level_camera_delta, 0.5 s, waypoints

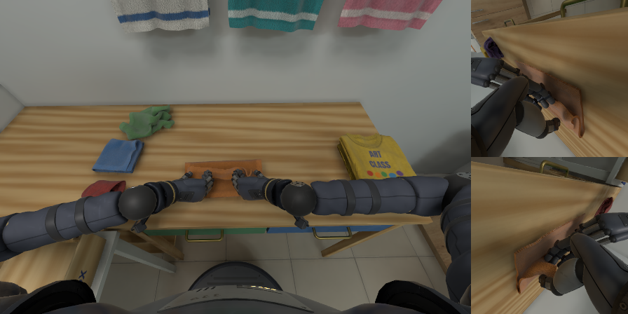R 47 537 310, -1 47 88, -88 41 -24, 26, tips 15 26 124, 21 67 125, 4 68 125, -13 68 122, -28 70 109. L -125 538 304, -2 48 88, -89 -41 21, 27, tips 15 -26 124, 21 -67 125, 4 -67 125, -13 -68 122, -28 -70 109. Base. Head 0 54. Camera 1355, 0 81 58, 100 0 0

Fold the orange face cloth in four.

R500485487491502502499t500500500m500500500r500500500l500500500 L498485486491500497499t500500500i500500500m500499500r500500500l500500500
